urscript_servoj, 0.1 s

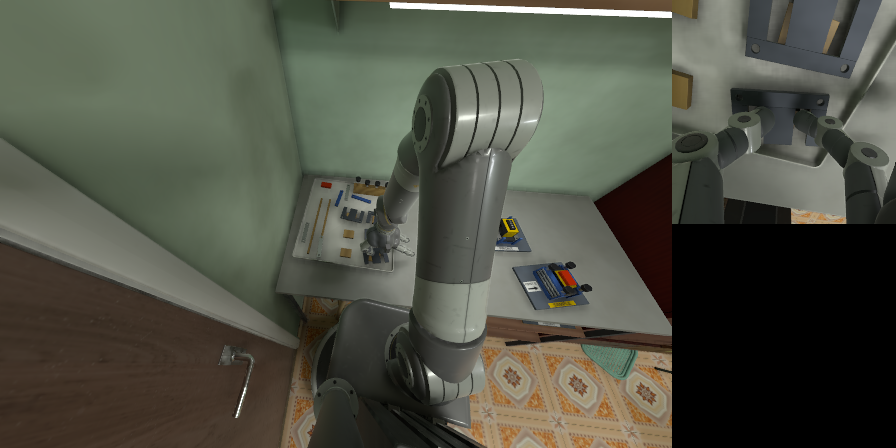R joints -24 29 -8 136 9 19 70, 407 105 41, 0 0 -100, 34 -94 0, 17, tips 0 -21 176, 30 123 159, 0 19 178, -30 125 157. Torso joints 830. Base. Camera 7 173 835, 52 13 -85, 24 -97 0
servoj([-0.4250, 0.5053, -0.1383, 2.3710, 0.1601, 0.3229, 1.2146])
rq_move(226)
set_thumb([0.000, -0.021, 0.176])
set_index([0.030, 0.123, 0.159])
set_middle([0.000, 0.019, 0.178])
set_ring([-0.030, 0.125, 0.157])
set_torso([0.830])
set_base([0.000, 0.000, 0.0000])

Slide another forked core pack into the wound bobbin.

servoj([-0.4270, 0.5064, -0.1394, 2.3707, 0.1601, 0.3223, 1.2164])
rq_move(237)
set_thumb([0.000, -0.017, 0.176])
set_index([0.030, 0.125, 0.157])
set_middle([0.000, 0.015, 0.178])
set_base([0.000, 0.000, 0.0003])
